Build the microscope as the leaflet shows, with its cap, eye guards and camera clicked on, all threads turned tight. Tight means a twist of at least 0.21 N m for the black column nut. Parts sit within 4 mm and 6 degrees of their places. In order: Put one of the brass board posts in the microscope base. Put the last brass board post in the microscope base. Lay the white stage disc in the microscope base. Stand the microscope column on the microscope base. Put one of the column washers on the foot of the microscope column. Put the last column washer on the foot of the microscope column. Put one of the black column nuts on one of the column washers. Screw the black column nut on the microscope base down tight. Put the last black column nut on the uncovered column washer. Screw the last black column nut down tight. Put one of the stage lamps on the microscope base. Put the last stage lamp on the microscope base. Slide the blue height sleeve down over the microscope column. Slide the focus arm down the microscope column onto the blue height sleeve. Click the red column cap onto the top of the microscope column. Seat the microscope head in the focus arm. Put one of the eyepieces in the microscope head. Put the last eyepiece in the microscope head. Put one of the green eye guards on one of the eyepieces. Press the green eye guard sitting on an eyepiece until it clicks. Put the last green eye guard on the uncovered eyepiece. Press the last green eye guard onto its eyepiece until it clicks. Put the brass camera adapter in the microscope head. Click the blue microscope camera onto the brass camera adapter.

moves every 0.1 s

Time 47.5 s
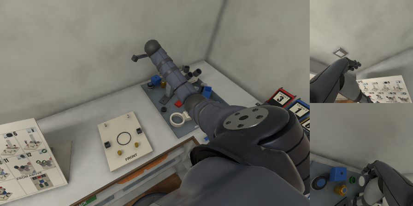C551 R516629423534594500498501600047t515504624i515589626m506544574r490540566l478539560e543609336 L384553298500600500564500423096t515512623i521394624m504394625r487393622l472396602e375539210 E460550

R546491534
R546494533
R545499532
R543512530
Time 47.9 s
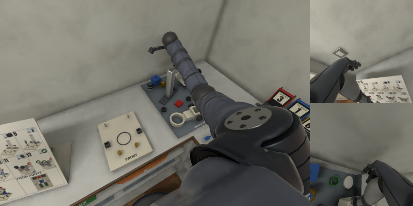C551 R535628437534594500498501600047t515504624i515589626m506544574r490540566l478539560e550601341 L384553298500600500564500423096t515512623i521394624m504394625r487393622l472396602e375539210 E460550

R538525527
R528539520
R517547512
R507544505
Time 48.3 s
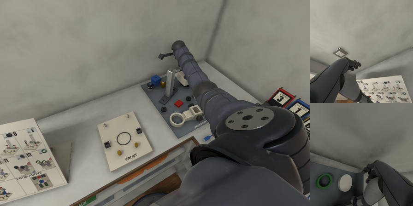C551 R546644445534594500498501600047t515504624i515589626m506544574r490540566l478539560e550598343 L383553298500600500564500423096t515512623i521394624m504394625r487393622l472396602e374539210 E460550

R501533501
R499517500
hold
R500500500
hold
